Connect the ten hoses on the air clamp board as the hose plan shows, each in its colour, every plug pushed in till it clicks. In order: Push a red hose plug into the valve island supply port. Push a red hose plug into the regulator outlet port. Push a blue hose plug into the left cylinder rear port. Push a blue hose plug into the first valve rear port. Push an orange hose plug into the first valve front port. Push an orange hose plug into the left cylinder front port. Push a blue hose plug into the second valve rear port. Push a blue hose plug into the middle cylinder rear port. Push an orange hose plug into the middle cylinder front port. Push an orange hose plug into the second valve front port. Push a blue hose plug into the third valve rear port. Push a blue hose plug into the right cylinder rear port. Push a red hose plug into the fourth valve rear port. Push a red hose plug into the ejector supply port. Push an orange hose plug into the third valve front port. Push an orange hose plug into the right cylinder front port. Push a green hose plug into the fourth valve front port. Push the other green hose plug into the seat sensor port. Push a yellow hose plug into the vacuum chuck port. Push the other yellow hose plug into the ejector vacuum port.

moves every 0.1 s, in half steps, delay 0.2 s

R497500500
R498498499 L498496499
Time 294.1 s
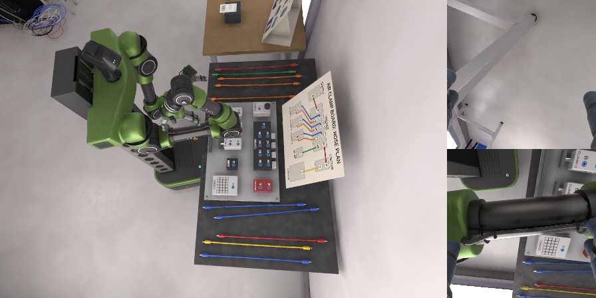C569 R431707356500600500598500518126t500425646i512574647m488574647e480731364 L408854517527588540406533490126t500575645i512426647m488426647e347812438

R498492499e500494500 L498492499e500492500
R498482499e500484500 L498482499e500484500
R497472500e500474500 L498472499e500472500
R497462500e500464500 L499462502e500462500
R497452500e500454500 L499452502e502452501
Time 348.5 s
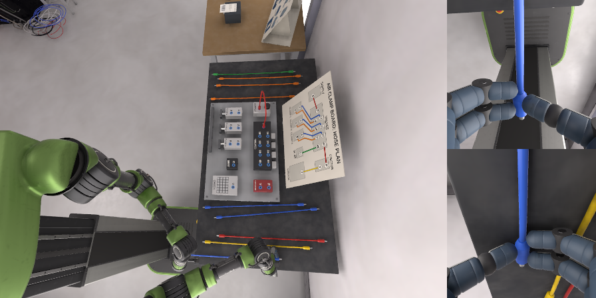C569 R526796220534594507492495600007t500488631i512512631m488512632e430720200 L411791225467594511480505402004t500509628i512488631m488488632e377735300

Rt500513491i500490495m500489493
Rt500514491i500489495m500487493
hold
hold
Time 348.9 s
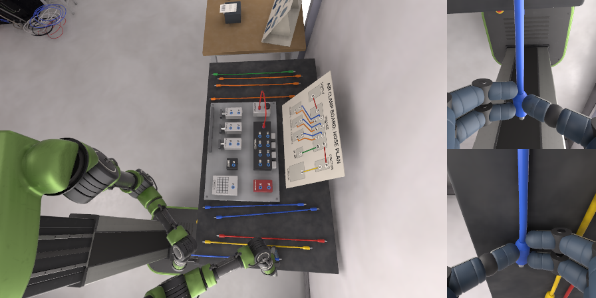C569 R526797220534594507492495600004t500491628i512513630m488512632e430720200 L411792225467594511480505402004t500509628i512488631m488488632e377735300

hold
R500490497503502500500 L502490501500502497500
R502476497507506500500 L505480506498502496500
R510458493514512501500t500510494i500490495m500489493 L515470514494504491500
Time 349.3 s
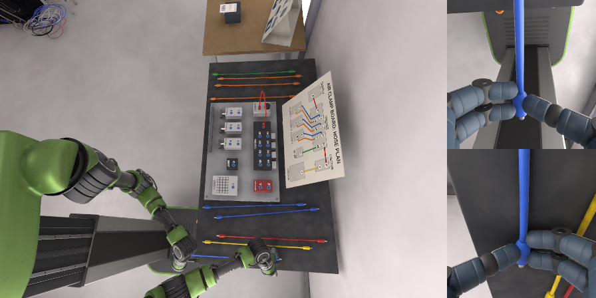C569 R526796219534594508493495600004t500491628i512512631m488512632e430720199 L412791225468594511479505402004t500509628i512488631m488488632e377735300

R518442493523516503500t500508495i500492495m500490494 L522464524489506484500
R526430489536522505500 L533462535487510475500
R532420491545526507500 L543458546485514471500
R533412493554530508500i500492496 L551456552484516465500
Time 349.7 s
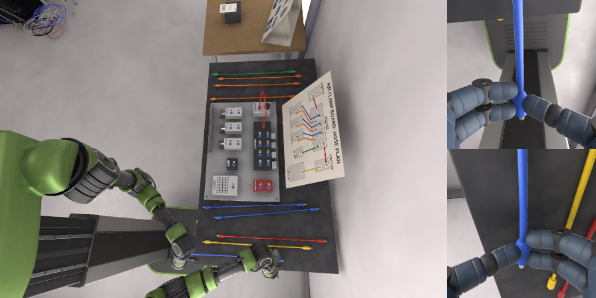C569 R529788218533593517502481598004t500491628i512513631m488512632e431720197 L416786229477597507476501403004t500509628i512488631m488488632e373734303

R534408495557530508500 L554454554484516462500t500492495i500508496m500510494
R531406496560528508500 L555454557485516461500t500490494i500509495m500511493
R530404497560526508500 L555452560486516459500t500489493i500510494m500512492
R526402499562524507500t500509495i500491495 L555450560487516457500
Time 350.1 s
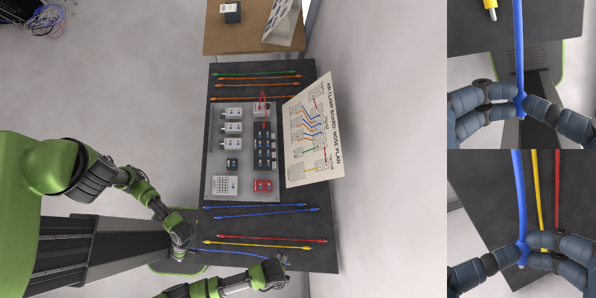C569 R534775218534587536517456588004t500491628i512513631m488512632e435718192 L424779236494600500469498405004t500509628i512488631m488488632e365732306

R522402501561524509500t500508495 L555450560490516457500
R518404503563524510500t500509495 L555450560493514457500
R515406507561522512500 L557450561494514458500
R511412508562524515500t500510494i500490495m500489493 L555450562496514459500
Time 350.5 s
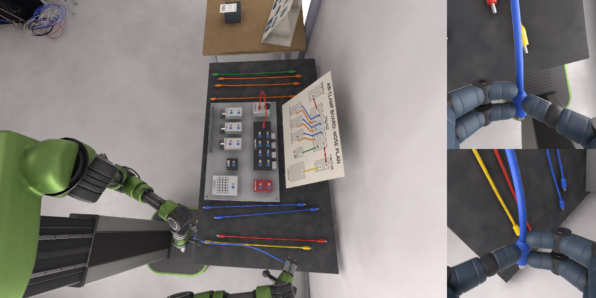C569 R539758219537570561532429562004t500491628i512512631m488512632e438717186 L435771247520598492459500409004t500509628i512488631m488488632e355729305

R506420509561524516500t500511493i500489494m500488492 L554452564496514462500
R502432511557524521500t500512493m500487492 L551456562498512463500
R497444513553522523500 L548462559498510466500
R496462515545520524500t500510494i500490495m500488493 L540470553499508472500
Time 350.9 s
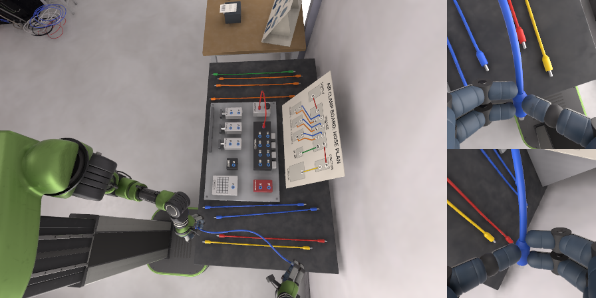C569 R540745221541552575546417532004t500491628i512512631m488512632e440715181 L444763257538591487453507412004t500509628i512488631m488488632e348727298

R493476515534516521500t500508496i500492496m500490494 L534478544501504478500t500490494i500509495m500511493
R494486511522510514500 L521486529501502486500t500493496i500507496m500510494
R495492506511506508500 L511492516
R496496502505502504500
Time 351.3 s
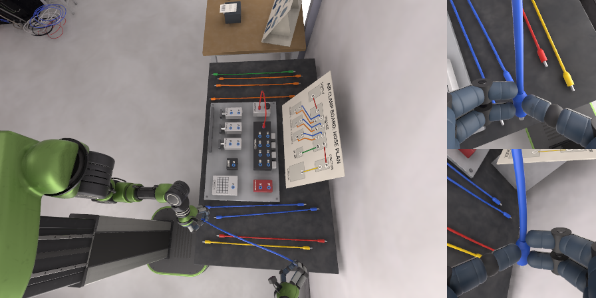C569 R540741224542542580557419512004t500491628i512512631m488512632e441715179 L450760263548586486452512413004t500509628i512488631m488488632e347727290

hold
hold
hold
hold
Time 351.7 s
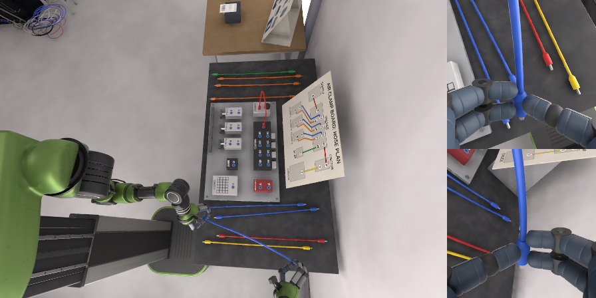C569 R540741224542542581558419511004t500491628i512512631m488512632e441715179 L450759264549586486452513413004t500509628i512488631m488488632e346727290

hold
B500502500
B500508500
B500517500
B500528500
B500539500
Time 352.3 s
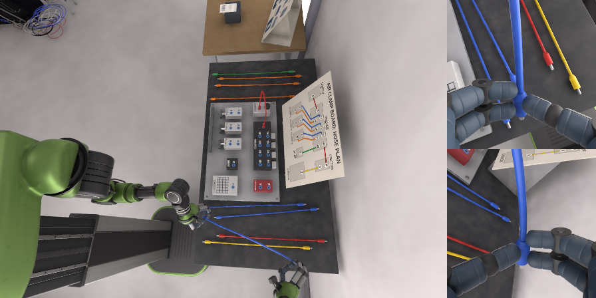C569 R540741226542541581558419511004t500491628i512512631m488512632e441715182 L450759266549586486452513413004t500509628i512488631m488488632e346727293

B500548500
B500555500
B501561500
B501566500
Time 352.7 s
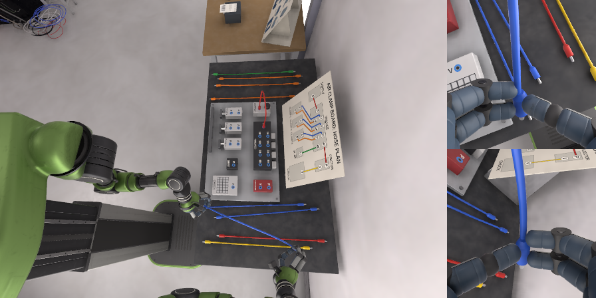C569 R541741242542541581558419511004t500491628i512512631m488512632e442715201 L451759282549586486452513413004t500509628i512488631m488488632e347727311

B500568500
R499500502 B500569500
B500568500
B501565500
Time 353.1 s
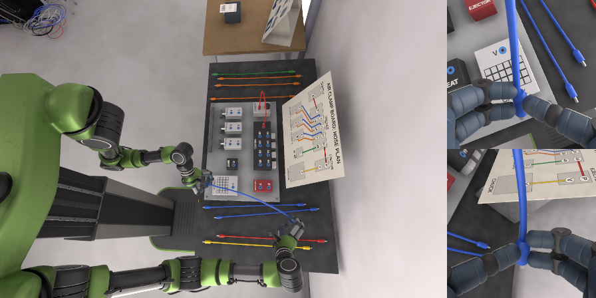C569 R542741269542542581558419511004t500491628i512512631m488512632e443715228 L453760309549586486452513413004t500509628i512488631m488488632e349727339

B500560500
B500554500
B500547499
B501538499
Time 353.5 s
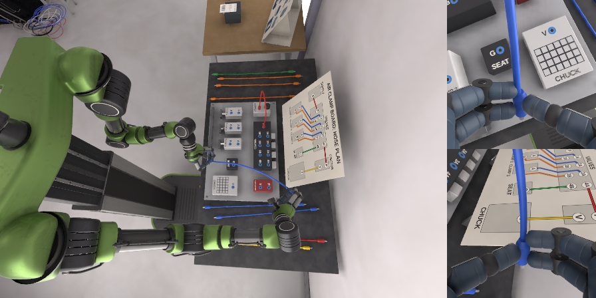C569 R544741296542542580558419511004t500491628i512512631m488512632e445715253 L454760336549586486452513413004t500509628i512488631m488488632e350727364

B501528500
B500518501
hold
hold
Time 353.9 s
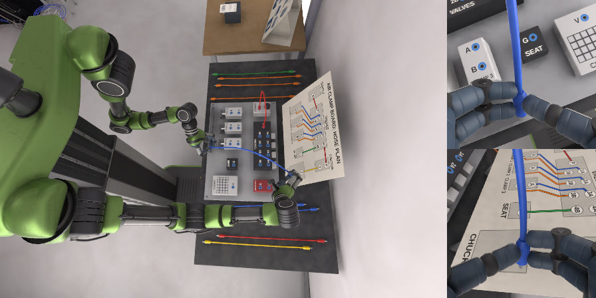C569 R545741311542542580558419511004t500491628i512512631m488512632e445715266 L455760351549586486452513413004t500509628i512488631m488488632e351727377

hold
hold
hold
hold
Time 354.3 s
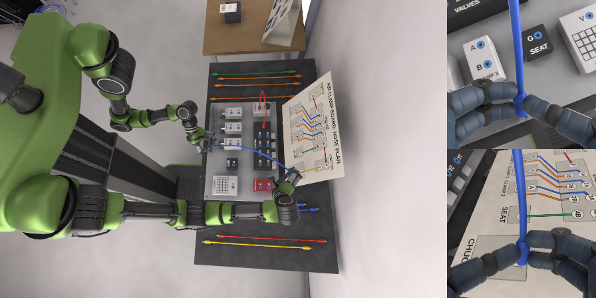C569 R544741310542541581558419511004t500491628i512512631m488512632e445715266 L455759350549586486452513413004t500509628i512488631m488488632e351727377

R503492512509508502500 L516504505498502496500
R504486521516516505500 L535508507496504492500
R508480536530526510500 L561512512493506487500
R511478551537532514500 L580516521489508482500
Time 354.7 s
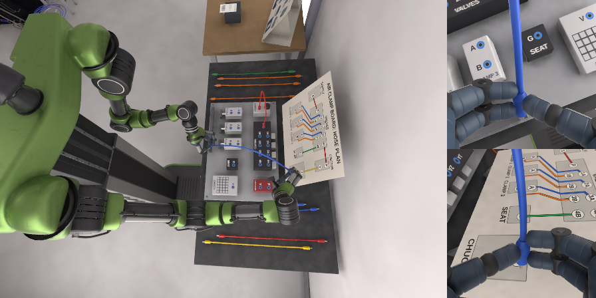C569 R545741312543540581558419509004t500491628i512512631m488512632e445716266 L456760351550586485452513413004t500509628i512488631m488488632e353727376

R508482572545536520500 L593518536487506475500
R505488589552538524500 L601518552483504469500
R495500605553536530500t500509494i500491495m500489493 L603516573481500465500
R487514616553536536500t500511493i500490494 L598514592481494463500t500492495i500508496
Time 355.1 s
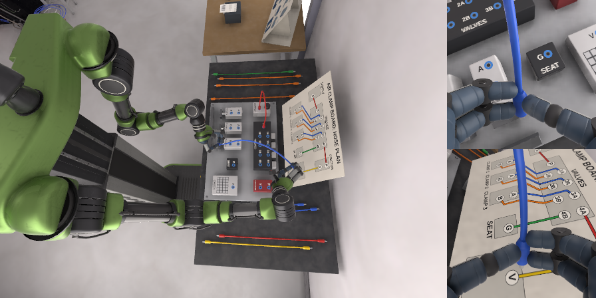C569 R547737320554528579564425483004t500491628i512512631m488512632e441718269 L469762354557579478450513414004t500509628i512488631m488488632e362731371

R476532627551532539500t500512492i500489493m500487492 L589512614482488458500t500491494i500509495m500511493
R464550636547530541500i500489494 L574510630481480455500t500489494i500510495m500512493
R452566635540528540500 L556510641484474455500t500489493i500510494
R442582632532524540500 L537508646486470456500
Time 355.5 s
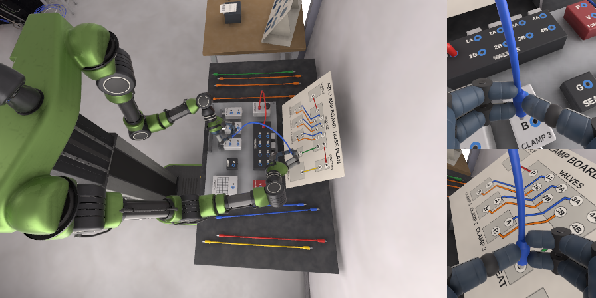C569 R546740338565518574570448451004t500491628i512512631m488512632e436721275 L485764368573563472455513412004t500509628i512488631m488488632e373734367

R435592621525520537500 L518510645490468457500
R429600609519516535500 L503514638492466461500
R435596589511514528500 L491518617495468466500
R441588568506510522500 L486522595497472475500
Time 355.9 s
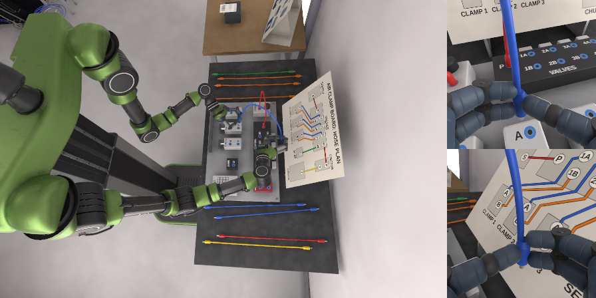C569 R537753359570520568571474435004t500491628i512512631m488512632e429724281 L492766392589541480472514405004t500509628i512488631m488488632e380735365

R456572544502508514500 L486524565499478482500
R468556526501504508500t500508496i500492496m500490494 L488524539498484489500t500490494i500509495m500511493
R482534511 L491518518t500493496i500507496m500510494
hold
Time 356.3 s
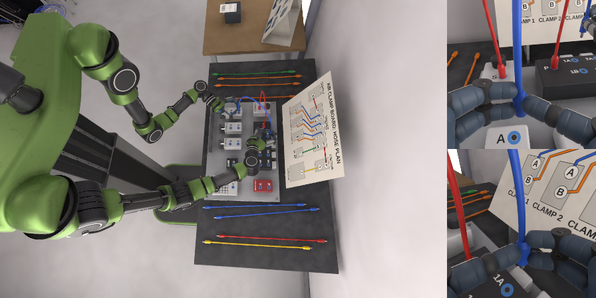C569 R529767370571527565569485430004t500491628i512512631m488512632e427724285 L490769407596527493488515402004t500509628i512488631m488488632e383735365

hold
hold
hold
hold
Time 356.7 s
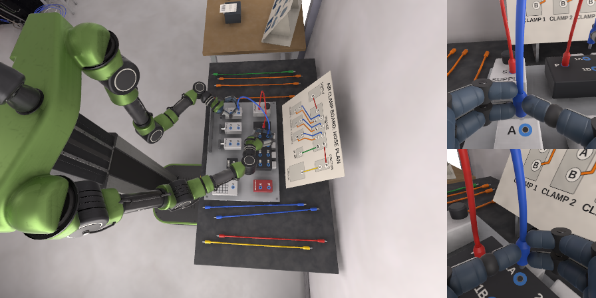C569 R527770371571527565569486429004t500491628i512512631m488512632e427724286 L490771409596526495491514401004t500509628i512488631m488488632e383735364

hold
hold
R497496498 L500498497
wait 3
R498502496501500498500 L498502496
R498508496 L498506496
R498514496504500498500 L496512495
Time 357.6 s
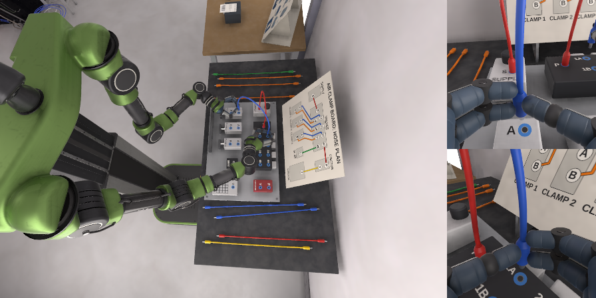C569 R527770371571527565569486429004t500491628i512512631m488512632e427724285 L490771409596526495491514401004t500509628i512488631m488488632e383735364

R497518498505500496500 L496516495501500498500
R497520498 L498516496
R497518498504500498500 L498514496
R498514499 L498514496
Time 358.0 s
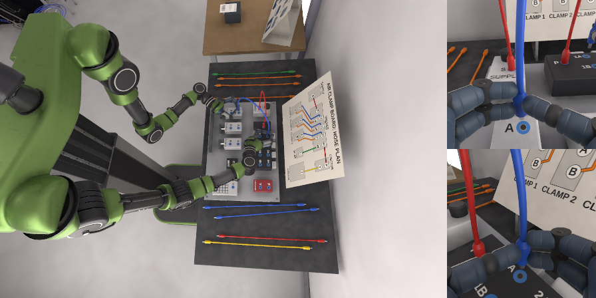C569 R527773371572525565569486429004t500491628i512512631m488512632e428724286 L490773408597526496492515401004t500509628i512488631m488488632e383735364

R498514499503500500500 L497512498
R498512499 L497512498
R497512498 L498512499
R497512498 L498512499
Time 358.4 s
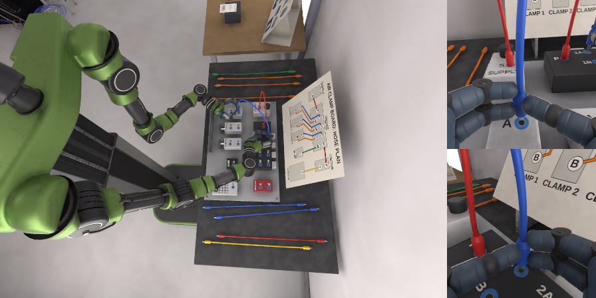C569 R527775371572524566569487429004t500491628i512512631m488512632e429723287 L490776408597525496492515401004t500509628i512488631m488488632e383735365

R498510499 L498512499
R498510499 L498510499
R498512499 L498512499
R497514498t500509495i500491495m500489494 L498514499t500491495i500509495
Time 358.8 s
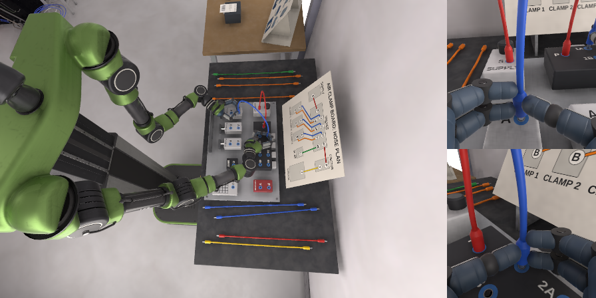C569 R527777371572523566569487429004t500491628i512513631m488512632e431722287 L490777408597525496492515401004t500509628i512488631m488488632e383735365

R498518499t500510493i500490494m500488492 L498516499t500490494m500512493
R498518499t500512493i500489494m500487492 L498516499t500489493i500511494m500513492
R497520498 L498518499
R497522498 L498522499
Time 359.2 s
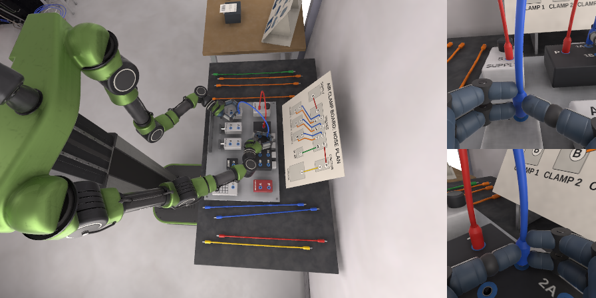C569 R527778371572523566569487429004t500491628i512513631m488512632e433720288 L490779408597525496492515402004t500509628i512488631m488488632e384735366

R497524498 L498522499
hold
L498516499
hold
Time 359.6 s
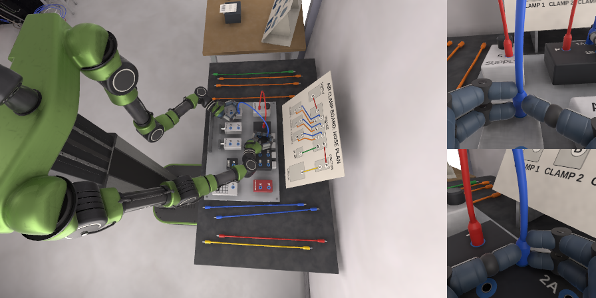C569 R527779371572522566569487429004t500491628i512513631m488512632e434719289 L490780408597524496492515402004t500509627i512488631m488488632e384735366

hold
hold
R498504496 L500504497
R500496497 L498494496
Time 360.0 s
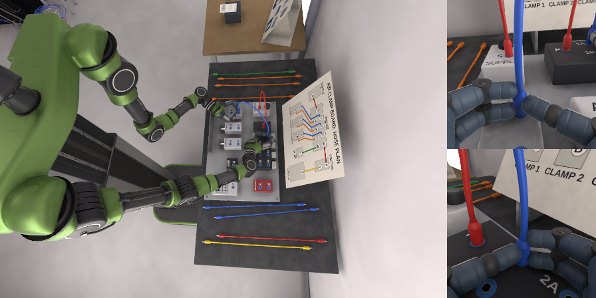C569 R527779371572523566569487429004t500491628i512513631m488512632e435719289 L490780408597524496492516402004t500509627i512488631m488488632e384735366

R500492497 L498492496
hold
hold
Lt500490495i500510495m500512493
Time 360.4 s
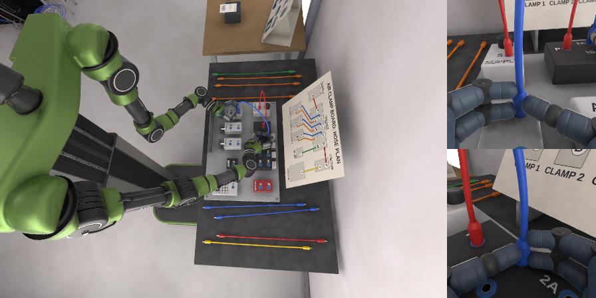C569 R527779371572524566569487429004t500491628i512513631m488512632e432721288 L490780408596526496492515401004t500509627i512488631m488488632e383735366

Lt500489493i500510494m500513492
hold
R497496498 L498496499i500511494
R497500498 L498500499
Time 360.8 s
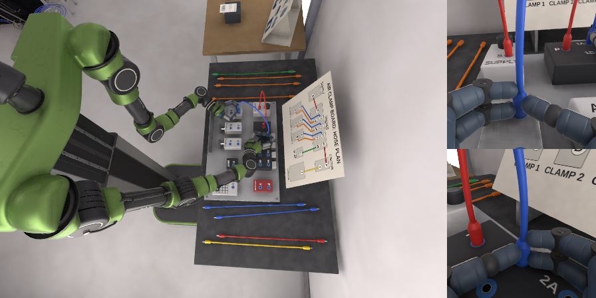C569 R527779371572524566569487429004t500491628i512512631m488512632e432721288 L490780408597526496492515401004t500509628i512488631m488487632e383735365

R497502498t500510494i500491494m500489493 L498502499t500491494i500509494m500511493
Rt500501498i500497497m500496496 Lt500499498i500502497m500504496
Rt500492501i500505499m500505498 Lt500509501i500495499m500496498
Rt500488501i500507499m500508498 Lt500512502i500492499m500493498
Rt500488502i500508500m500508500 L497502498t500512503i500492500m500492499
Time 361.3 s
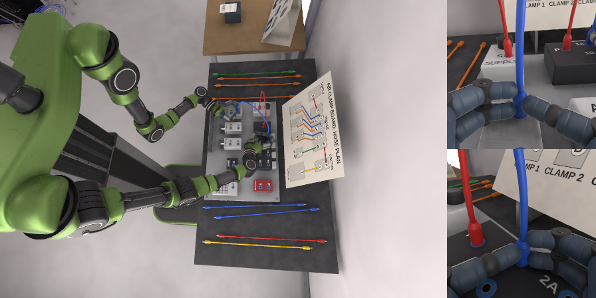C569 R527779371572523566569487429005t500490628i512513631m488512632e433720288 L490780408597525496492515401005t500510627i512487631m488487632e384735366

R498500499t500494501i500504500 Lt500506501i500495500m500495500
Rm500502500 Li500499500
hold
R492496494 L490494500503502500500
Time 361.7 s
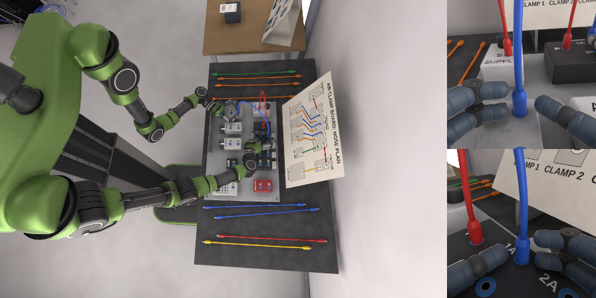C569 R527780371572524566569487429024t500479629i512520630m488520631e433720288 L490780408597526496492515401024t500521629i512480630m488480630e384735366

R480490487502500504500 L476486502507502498500
R463482479503496510500 L463472499516506492500
R445474476504492518500 L456458494529510485500
R434466477503490525500 L457448487543516480500
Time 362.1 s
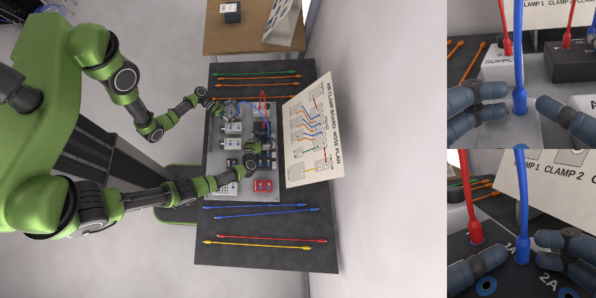C569 R526779370571524566569488429024t500479629i512520630m488520631e429723286 L488779408597525495491517402024t500522629i512480630m488480630e383735364

R426462481503488532500 L467442480553522480500
R424464485499488537500 L476444472557528481500
R424466485496488538500 L485444466558532484500
R424470485492490540500 L489450462557536488500
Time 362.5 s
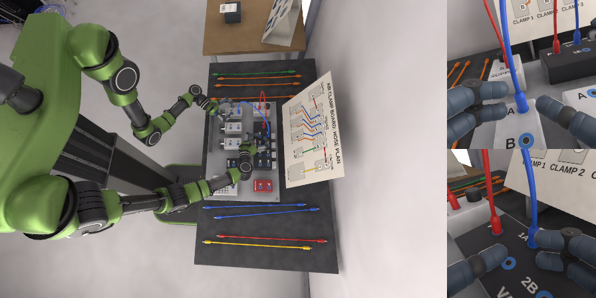C569 R514774367562534570574501433024t500478629i512520630m488520630e418729280 L481770406598516490484544411024t500522629i512480630m488480630e380734359

R425472483490492540500 L493452457557538491500
R423476482488492539500 L495456454558540497500
R423478479485494539500 L499460452558540499500
R421480478484496538500 L502462451559540502500
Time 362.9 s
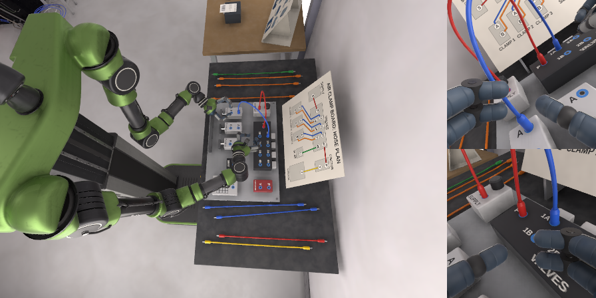C569 R504770365551548571576513436024t500478629i512520630m488520630e411732277 L480763400596516477473567431024t500522629i512480630m488480630e377733358

R421482475481498538500 L504462452556538505500
R419484474481500538500 L507460455558536509500
R421484472478500539500 L511458456559532512500
R420486469476502537500 L516452457560528513500
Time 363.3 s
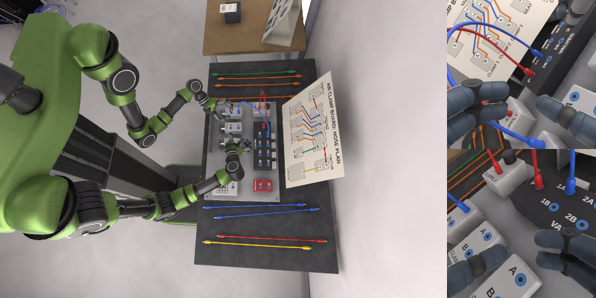C569 R491768361538564567574523436024t500478629i512520630m488520630e405734274 L481758392589527464460584462024t500522629i512480630m488480630e375733360

R423486472478504536500 L519446459561520512500
R428488473479506531500 L522440464556512510500
R437490477482506527500 L523438470551504506500
R452492484487504520500 L518446476536500502500
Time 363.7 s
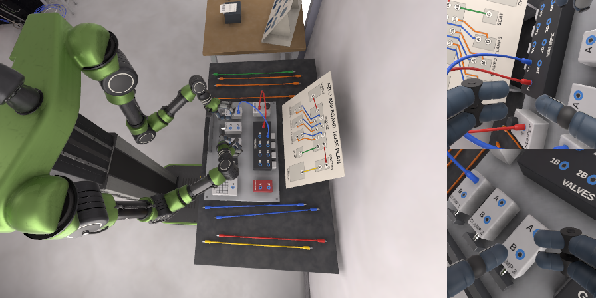C569 R477766356523579556566529431024t500478629i512520630m488520630e400735272 L484750385581547465450587502024t500522629i512480630m488480630e374734366

L511464486
L505482494510500500500
R496498499 L500494497503500500500
hold
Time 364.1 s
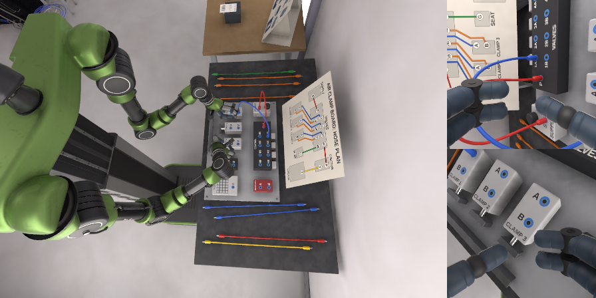C569 R472765354517584551562531428024t500478629i512520630m488520630e398735271 L486744382580553473449585515024t500522629i512480630m488480630e376735370

hold
hold
hold
hold
R498500499
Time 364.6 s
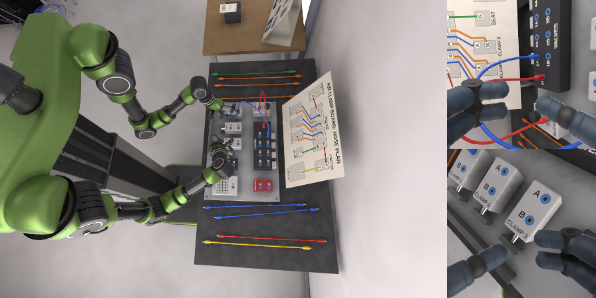C569 R472765354517584551562531428024t500478629i512520630m488520630e398735271 L486743382580553473449584515024t500522629i512480630m488480630e376735370

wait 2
B500501500
B500506500
B500513500
R498500503 B499521500
B499529500
B498536500
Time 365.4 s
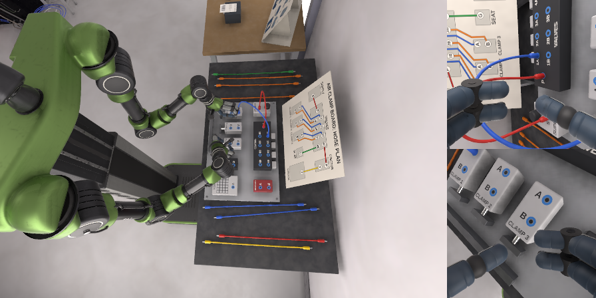C569 R472765357517584552562531428024t500478629i512520630m488520631e398735276 L486743386580554473449584516024t500522629i512480630m488480630e376735375

B498542500
B498547500
B499552500
L499500502 B498557500
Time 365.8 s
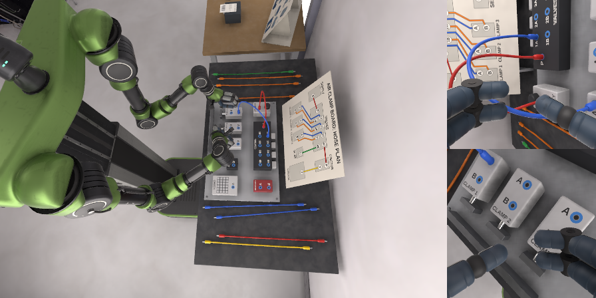C569 R472765372517584551562531428024t500478629i512520630m488520631e398735293 L486743400580554473449584516024t500522629i512480630m488480630e376735391

B498562500
B498566500
B498568500
B497570500
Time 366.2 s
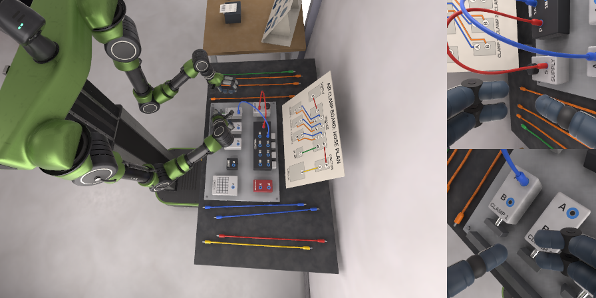C569 R472765399517584551562531428024t500478629i512520630m488520630e399735317 L487743428580554473449584516024t500522629i512480630m488480630e377735416

B497571500
B497572500
B497572500
B497571500
